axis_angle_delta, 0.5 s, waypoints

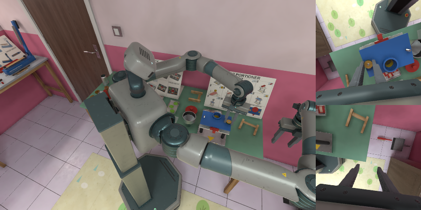R 610 -469 197, 0 0 -100, 57 -82 0, 63. L 510 -216 192, 0 0 -100, -40 92 0, 27. Base. Camera -127 -495 987, 34 60 -73, 83 -56 -7

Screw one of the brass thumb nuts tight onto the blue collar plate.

right position: 0.0 0.1 0.0; rotation: -0.33 0.73 0.60 0.2
left position: -0.1 0.1 0.1; rotation: 0.00 0.00 -1.00 22.4; gripper: 0.0
base: 0.0 0.0 0.0
